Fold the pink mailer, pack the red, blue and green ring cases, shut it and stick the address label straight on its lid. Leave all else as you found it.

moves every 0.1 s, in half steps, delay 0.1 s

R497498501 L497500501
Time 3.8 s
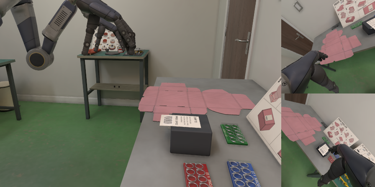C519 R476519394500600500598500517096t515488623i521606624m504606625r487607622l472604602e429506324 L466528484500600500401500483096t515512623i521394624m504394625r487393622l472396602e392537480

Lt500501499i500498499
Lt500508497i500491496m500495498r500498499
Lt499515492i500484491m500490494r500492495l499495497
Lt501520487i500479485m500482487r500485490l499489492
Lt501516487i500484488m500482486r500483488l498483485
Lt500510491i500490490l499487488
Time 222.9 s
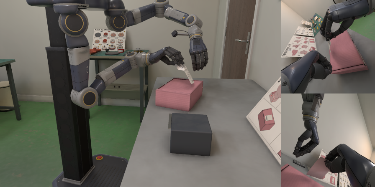C519 R543546491577547457544412482000t512545622i522553625m503556626r488547620l473551609e438576468 L565555509514599498517500599000t515458624i521448626m504450625r487449622l472447609e530482600

Rt507520491
hold
hold
R495500496
L497498497
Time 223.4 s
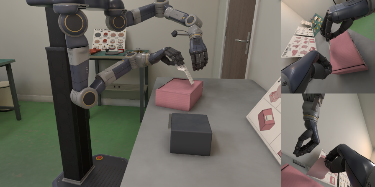C519 R543546490577547457544412482000t512545623i522553625m503555625r488547620l473551609e437576468 L565555509514599498517500599000t515458624i521448626m504450625r487449622l472447609e530482600

Rt508520491
hold
hold
R500514496 L497502492
R500528494500498500500 L495506485
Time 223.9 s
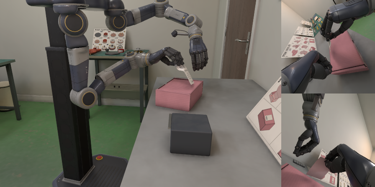C519 R543546490577547457544412482000t513544623i522553625m503555625r488547620l473551609e437576468 L565555508514599498517500599000t515458624i521448626m504450625r487449622l472447609e530482600

R494534500 L494508483
R483534506t509520491i498484493 L494508483500498500500
R478532509 L494508483
R479532511 L493506485
R479534511i492488494 L494506483
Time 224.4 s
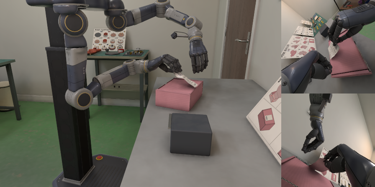C519 R540555490577547457544412483000t516544623i528551625m503555625r488547620l473551609e432577466 L564558504513599498516500599000t515458624i521448626m504450625r487449622l472447609e532483596

R479534509 L496508483
R483532506i493486493m502489494 L496508483
R487530506i497483491 L493506485
R492518503 L495504490
Rt504521490i500481491m500493496 L497500497
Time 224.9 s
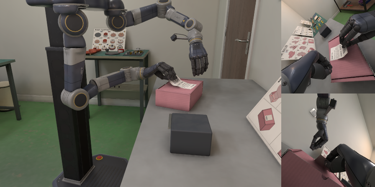C519 R536565493577547457544412483000t517544623i519554626m504552624r488547620l473551609e429576464 L563560500513599498516500599000t515458624i521448626m504450625r487449622l472447609e534483593

hold
R498500499
R500498500
R506484496t502521490
R511468493500498500500 L498500499500498500500
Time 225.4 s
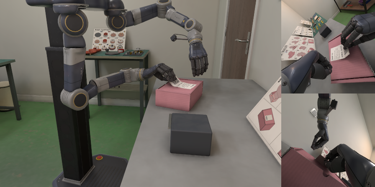C519 R536565493577547457544412483000t518544623i522554625m504552624r488548620l473551609e429576464 L563560499514599498516500599000t515458624i521448626m504450625r487449622l472447609e534483592

R514460490500496500500
R515458489500494500500t501520491
R516454487500488500500
R513450488500482500500
R511448489501484498500
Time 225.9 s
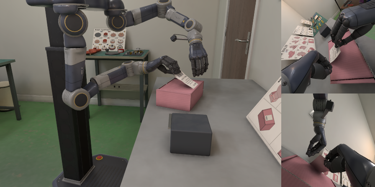C519 R540556491579547460545412484000t518544623i522554625m504552624r488548620l473551609e429576465 L563560499513599498515500599000t515458624i521448626m504450625r487449622l472447609e534483592

R509452493501490498500
R503482497 L497498501
R498516499t500520491 L497498501
R495530502
R490530503
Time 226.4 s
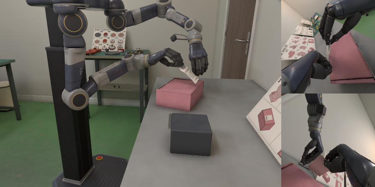C519 R542547490582547468546412489000t518544623i522554625m504552624r488548620l473551609e428576465 L563560499513599498515500599000t515458624i521448626m504450625r487449622l472447609e534483592

R483528504
R479528505
R478528507
R480530507t499520491
R482530508 L498498499500498500500
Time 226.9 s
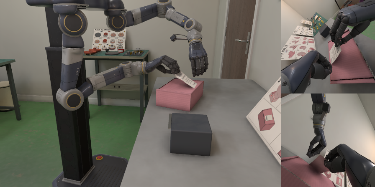C519 R538556491582547468546412489000t517544623i522553625m504552624r488548620l473551609e423576463 L563560499513599498515500599000t515458624i521448626m504450625r487449622l472447609e534483592

R483530506
R483528504 L496500500
R488526504
R493516502
hold
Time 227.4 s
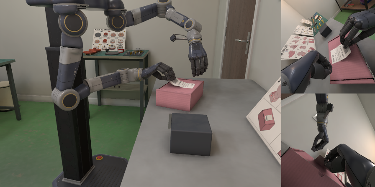C519 R534565493582547468546412489000t517543623i522553625m504552624r488548620l473551609e420575462 L563560499513599498514500599000t515458624i521448626m504450625r487449622l472447609e533483592

R498500499
hold
R498498499t498520490 L498498499
R504486495
R509474493
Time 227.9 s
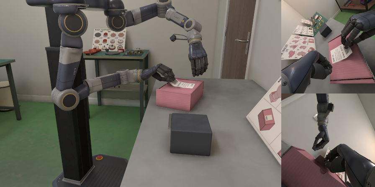C519 R534565493582547468546412489000t517543623i522553625m504552624r488548620l473551609e419575462 L563560500513599498514500599000t515458624i521448626m504450625r487449622l472447609e533483592

R512468492
R514468492
R515464495500502500500 L500498500
R518462496500506500500
R520462497500508500500
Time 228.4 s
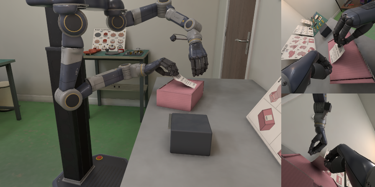C519 R538557491582547468546412488000t516543623i522553625m504552624r488548620l473551609e423576463 L563560499513599498514500599000t515458624i521448626m504450625r487449622l472447609e533483592

R518460496500508500500
R514458497
R510462495500502500500
R504488495
R498516499
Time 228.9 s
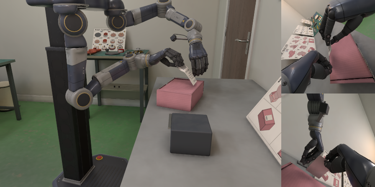C519 R543547490580548463546412486000t516543623i522553625m504552624r488548620l473551609e433577466 L563560500513599498514500599000t515458624i521448626m504450625r487449622l472447609e533483592

R493530502
R490530503501500498500t497520491m501493497
R485530505 L500500500
R480528507
R479528509
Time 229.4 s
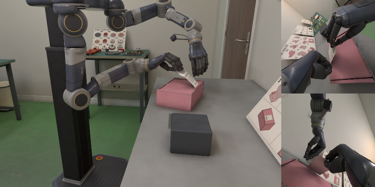C519 R542553490580547463545412485000t516543623i522552625m504553625r488548620l473551609e430576465 L563560500513599498514500599000t515458624i521448626m504450625r487449622l472447609e534483592

R479528509
R480528507 L498498499
R483530506
R485530505
R488528504
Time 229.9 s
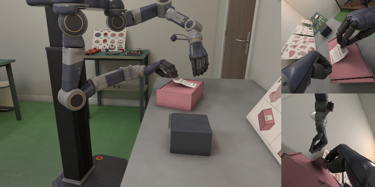C519 R537562493580547463545412485000t516543623i522552625m504553625r488548620l473551609e425576463 L563560500513599498514500599000t515458624i521448626m504450625r487449622l472447609e534483592

R493516502
hold
hold
R503486497
R511472493
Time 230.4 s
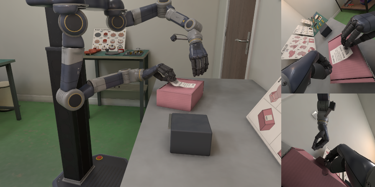C519 R535565493580547463545412485000t516543623i522552625m504553625r488548620l473551609e424576463 L563560500513599498514500599000t515458624i521448626m504450625r487449622l472447609e534483592

R514466492
R514464492
R514462490
R517460489
R519460490
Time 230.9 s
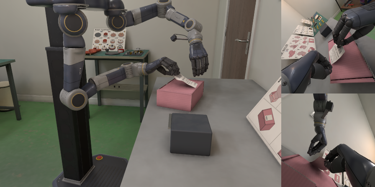C519 R540557491580547463545412485000t516543623i522552625m504553625r488548620l473551609e428576464 L563560500513599498514500599000t515458624i521448626m504450625r487449622l472447609e534483592

R519458490500498500500
R517458489
R514458492500502500500
R505464493500512500500
R495472496501520498500
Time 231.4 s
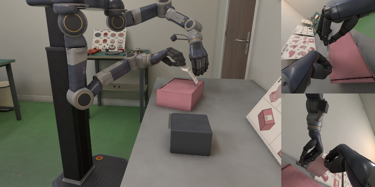C519 R545547489580548463546412486000t516543623i522552625m504553625r488548620l473551609e435577467 L563560500513599498514500599000t515458624i521448626m504450625r487449622l472447609e534483592

R494486500499514497500
R496496499
R496498499
hold
hold
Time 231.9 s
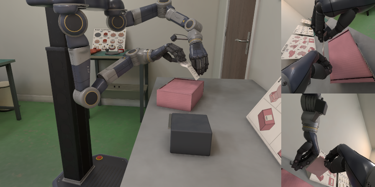C519 R544542488576547455543412482000t516543623i522552625m504553625r488548620l473551609e440576468 L563560500513599498514500599000t515458624i521448626m504450625r487449622l472447609e534483592

hold
R495520502507504498500
R492540503510508495500
R492542505508506495500m501491495
R490536505
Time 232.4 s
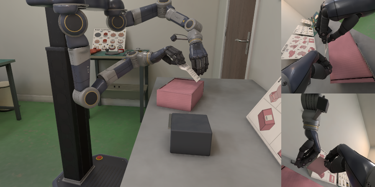C519 R544546488576547455541412477000t516543623i522552625m504553625r488548620l473551609e439576468 L563560500513599498514500599000t515458624i521448626m504450625r487449622l472447609e534483592

R485532507
R479532509
R478530509
R479530509
R481530510
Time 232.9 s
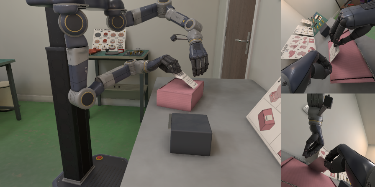C519 R540556490576547455540412475000t516543623i522552625m505553625r488548620l473551609e435577467 L563560500513599498514500599000t515458624i521448626m504450625r487449622l472447609e534483592

R482532508
R483532506
R487528506
R493518502
R496506500
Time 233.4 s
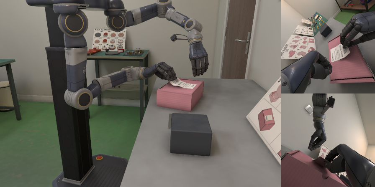C519 R536564493576547455540412475000t516543623i522552625m505553625r488548620l473551609e432577465 L563560500513599498514500599000t515458624i521448626m504450625r487449622l472447609e534483592

hold
hold
L482510463
L464524431
Rt499520491m499492496r500498499 L465532433501498498500
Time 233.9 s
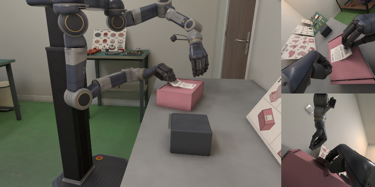C519 R535565493576547455540412475000t515543623i522552625m505553625r488549620l473551609e432577465 L562561497513599498514500599000t515458624i521448626m504450625r487449622l472447609e534483590

L476534455
L487530478
L494526493
Rm501492495r501497499 L497532501t502490497i500502499m500502499
L497540501t503479492i499508497m501504497
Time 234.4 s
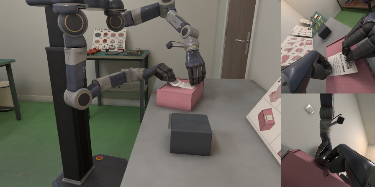C519 R535565493576547455540412475000t515542623i522552625m504553625r488548620l473551609e432576465 L557567486514599498513500599000t514459624i521451624m504451625r487449622l472447609e537483579

L497542501t505470486i499513494m501507496
R501500498502500501500
hold
hold
R501498498t499516493i498487494m501494497
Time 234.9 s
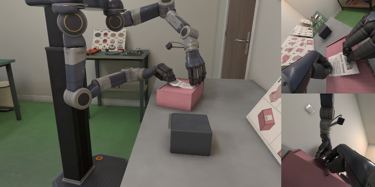C519 R535565493576547455540412475000t515542624i522552625m504553624r488547620l473551609e432576465 L557567485515599498512501599000t514457624i522453624m505451624r487449622l472447609e537484579

Rt500505498i499496498m500498499r500499500
R501496498t500499500i500501500m500501500r500501500l500501500
hold
R501496498t500499500i500502500m500502500r500503500l500502500
R498496499t500498500i500503500m500503500r500504500l500504500
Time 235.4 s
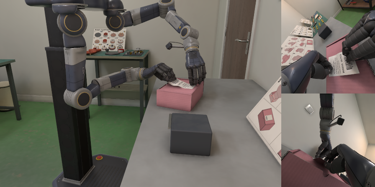C519 R535565493576547455540412475000t516540624i522553625m504554625r488548620l473551609e432576465 L557567485515599498512501599000t513457624i522453624m505451624r487449622l472447609e537484579

R488498504t499493500i500508500m500507500r500507500l500507500
R477500510t499492499r500508500l500511500
R468498516t497493499i499505500r499509501l500508500
R463496520t497495499m500502501r499508502l499506500 L497540507502502501500
R459494525t495496499
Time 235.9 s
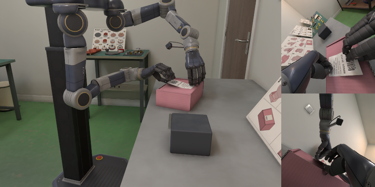C519 R533565494576547455540412474015t519531624i522561625m504561625r488558620l473562609e431576465 L556568485514599498513500599000t513455623i522453623m504451625r487449622l472447609e537483579

R459496525t494497499 L508540507
R482500508t499501500
Rt501503501
hold
R505502498
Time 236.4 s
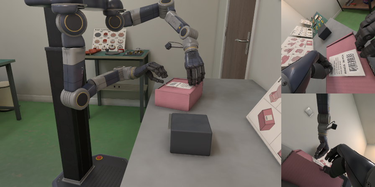C519 R525565498576547455540412475017t514529624i521562625m504562625r487563622l472565609e430576464 L556568485514599497513501599000t513455623i522453623m504450625r487449622l472447609e537484579

hold
hold
R507502498
R510504497
R510504497
hold
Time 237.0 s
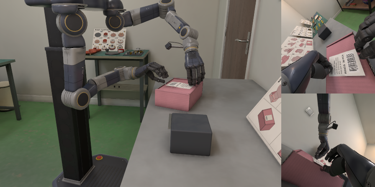C519 R526565498576547455540412475016t515531625i521562625m504562625r487563622l472565609e431576464 L556568485514599497513501599000t513455623i522453623m504450625r487449622l472447609e537484579

hold
R514476490503496508500
R528454483506492517500
R537466475510488525500
R543488471513484528500
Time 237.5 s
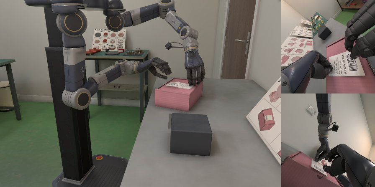C519 R530559496573555460548417474016t515531625i521562625m504562625r487563622l472565609e431576465 L556568485514599497513501599000t513455623i522453623m504450625r487449622l472447609e537484579

R545500470515484529500
R547506471513484528500
R552526470508490518500
R549544472503496508500
R525542484501498503500
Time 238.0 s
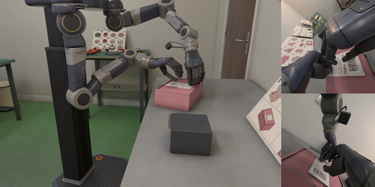C519 R541562489563574475569432473016t515531625i521562625m504562625r487563622l472565609e434577467 L556568485514599497513501599000t513455623i522453623m504450625r487449622l472447609e537484579

R498526499
R479518511
R472514517t500494501
R470512518t500491502
R470510518501500503500t500488503
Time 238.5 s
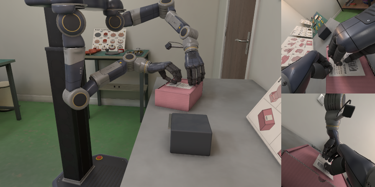C519 R539566490563574475569432473008t515539622i521562625m504562625r487563622l472565609e430576466 L556568485514599497513501599000t513455623i522453623m504450625r487449622l472447609e537484579

R481508510t499487503
Rt499487503
Rt499486503
Rt499486503
R503506499t499485503i500501501 L507536509t505475487i497510495m500507496
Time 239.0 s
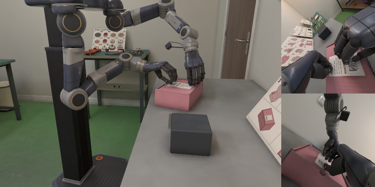C519 R535566493563574476569433473011t516536623i521562625m504562625r487563622l472565609e429576465 L556568485514599497513501599000t513455623i522453623m504450625r487449622l472447609e537484579

R501484498t498484503 L506512513t504483492i498505497m500503497r500498500l500497500
R495462496t498482502i500503500m500503500r500503500l500503500 L506486519t504499499i500495501m500495500r500493500l500493500
R478456490t499487501 L505472527t503511501i501490501m500493500l499492500
R458460486t501503499i500503500m500503500r500503500l500503500 L494468532t502509502i500494501r500496500l500496500
R446466484t501507499i500503500m500503500r500503500l500503500 L488474536t501510502i500493501m500494501r500495500l500496500
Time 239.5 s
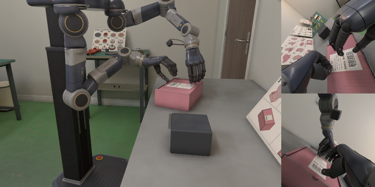C519 R532559491562575476570434473032t514517626i521565625m504565625r487565622l472567609e430577465 L557564489513599498513500599000t514460623i522445625m504444625r487443622l472440609e536481582

R448472480i500504500m500504500r500504500l500504500 L488480536t500506501i500495501m500495501l501496500
R452478480t500502499m500504500r500504500 L494482534t500506500i499494500m500494500r500494500l500495500e488498536
R458482482t500500499l500502500 L495486530e491508535
R475488488 L497492520i500498500r500498500l500498500e497522531
Le503528516
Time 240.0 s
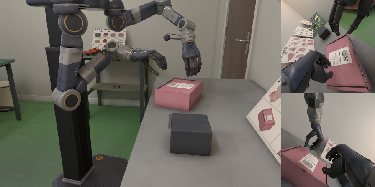C519 R519552486562575476569433473030t515524624i521569625m504570625r487570622l472572609e421575461 L555559498514599498513500599017t515469624i521437625m504437625r487436622l472435609e532479593

R496498499t500497500i500503500m500502500r500502500l500503500 L497500503t500503500i500497500m500497500r500497500l500497500e504532512
R479490492 L495494513
R461482485t500497500i500503500m500503500r500503500l500503500 L494486528t500504500r500497500l500497500
R451478482t500497500i500503500m500503500r500503500l500503500 L492482533t500504500i500497500m500497500r500497500l500496500
R454478481e474492477 L492482533i500497500r500497500e485506535
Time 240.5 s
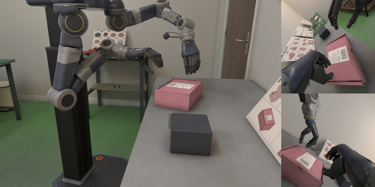C519 R514549484562575476569433473036t515521624i521572625m504573625r487573622l472575609e417574459 L554557503514599498513500599024t515473624i521434625m504433625r487433622l473431609e531483599

R471486487 L494484534t501505500i500495500m500495500r500496500l500496500e486522537
L494486534t501503500i500497500m500497500e483522539
L494484534t500505500i500495500m500495500r500495500l500495500e481512533
L494484534e482514532
L494488521e491516518
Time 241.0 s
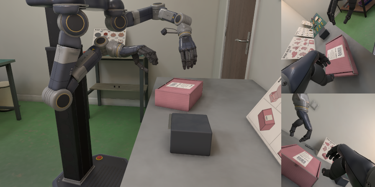C519 R509547482562575476570433473039t515520624i521574625m504574626r487575622l472577609e413573456 L553552512514599498513500599036t515479624i521427626m504427625r487427622l473425609e526486609

Le498508506
L498500499
hold
hold
hold
R496498500
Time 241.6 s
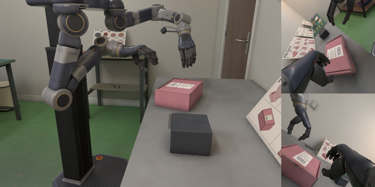C519 R509547482562575476570433473039t515520624i521574625m504574626r487575622l472577609e413573456 L553551514514599498513500599039t515480624i521426626m504426625r487425622l473423609e525488612

R493498502
R490498503
R493498502
hold
hold
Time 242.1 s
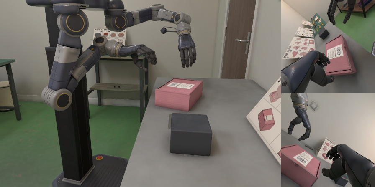C519 R508546482562574476569433473039t515520624i521574625m504574626r487575622l472577609e413573456 L553551514514599498513500599039t515480624i521426626m504426625r487425622l473423609e525488612

hold
hold
hold
hold
hold
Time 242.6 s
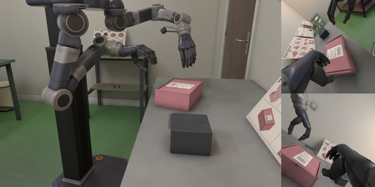C519 R508546482562575476569433473039t515520624i521574625m504574626r487575622l472577609e414573456 L553551514514599498513500599039t515480624i521426626m504426625r487425622l473423609e525488612

hold
hold
hold
hold
hold
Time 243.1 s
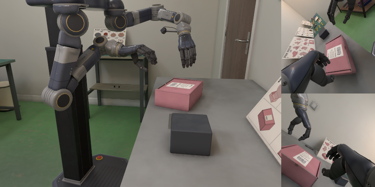C519 R508546482562575476569433473039t515520624i521574625m504574626r487575622l472577609e414573456 L553551514514599498513500599039t515480624i521426626m504426625r487425622l473423609e525488612

done
